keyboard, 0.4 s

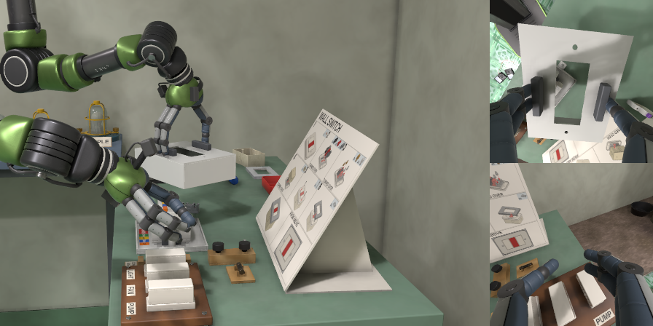R -94 325 988, 80 57 -16, -20 0 -98, 37, tips 0 -28 145, 12 27 146, -12 26 146. L -130 282 1434, 1 100 0, 74 0 67, 102, tips 0 57 146, 12 -61 147, -12 -61 147. Base. Camera 468, 0 22 98, 100 -2 0

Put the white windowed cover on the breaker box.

L> a13 f7 s63 e17 x15
